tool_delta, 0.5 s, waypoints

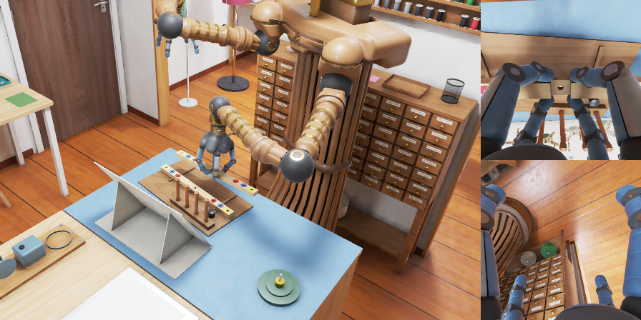R -279 883 2224, -1 100 -1, 34 1 94, 195, tips 0 -110 179, 109 0 179, 0 109 179, -109 0 179. L -43 1093 1450, -4 99 -9, 99 5 9, 43, tips 0 32 178, 30 2 178, -1 -31 178, -30 -2 179. Base. Camera 1204, 3 58 81, 100 -5 0

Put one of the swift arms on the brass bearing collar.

R499499500500500500500 L323561439520465465486t500495498i493495497m504507497r510506496 B500500500
